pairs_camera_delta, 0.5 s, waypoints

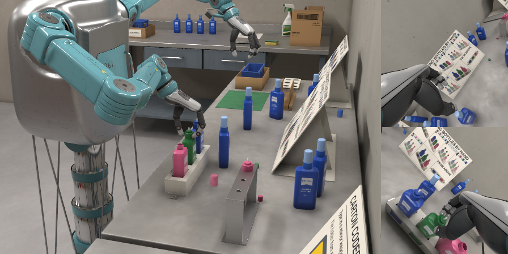R -5 16 1427, 0 94 34, 99 5 -15, 27, tips 15 24 124, 22 68 126, 4 65 126. L 193 -268 1725, 1 94 34, -85 -17 49, 48, tips 15 -15 124, 21 -78 125, 4 -78 125. Base. Camera 649, -1 -94 -34

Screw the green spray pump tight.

R: position x=-1 y=+0 z=+0 rotation rx=-0.1 ry=-53.4 rz=-19.5 grip=+4 thumb thumb_x=+0 thumb_y=+0 thumb_z=+0 index index_x=+0 index_y=+2 index_z=+0 middle middle_x=+0 middle_y=+5 middle_z=+0 | L: position x=+0 y=+0 z=+0 | base forward=+0 left=+0 turn_left=+0.0
